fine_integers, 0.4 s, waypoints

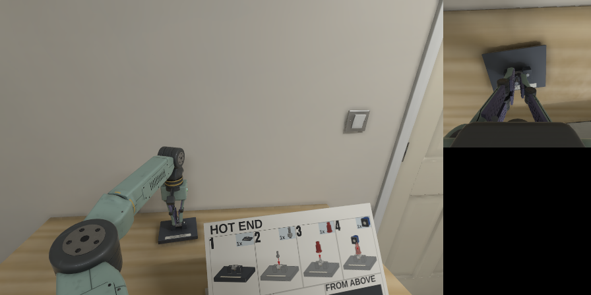R 882 72 867, 1 -1 -100, -8 -100 1, 9. Base. Camera 248 -12 1372, 93 -12 -34, -13 -99 0
88157,7158,86683,31322,-1327,130,917,0,0,0

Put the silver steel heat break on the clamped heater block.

88183,7152,86487,31317,-1331,129,2336,-1,-1,0
